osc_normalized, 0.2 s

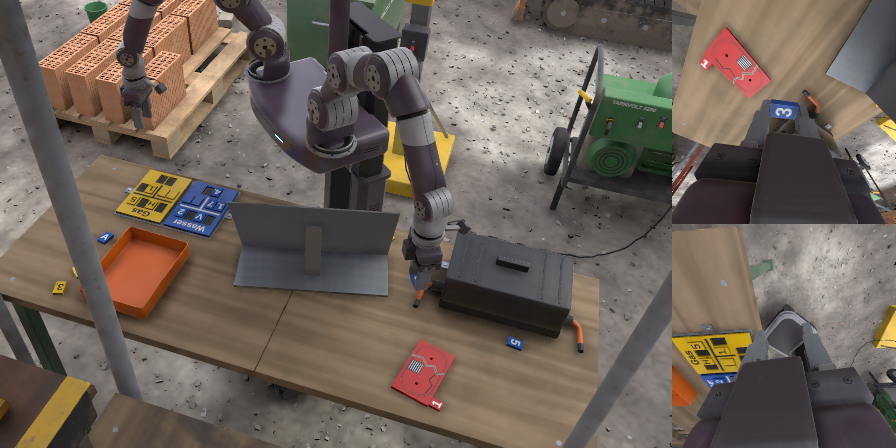R 399 -372 126, -1 0 -100, -65 -76 0, 50. L 65 603 203, -1 0 -100, -33 -94 1, 37. Base. Camera 741 1306 1270, -39 -61 -69, -87 50 5

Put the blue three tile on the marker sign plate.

[0.002, -0.003, -0.013, 0.000, 0.000, 0.000, -0.06, 0.186, -0.218, 0.231, 0.003, -0.006, -0.043, 0.45, 0.000, 0.000, 0.000]
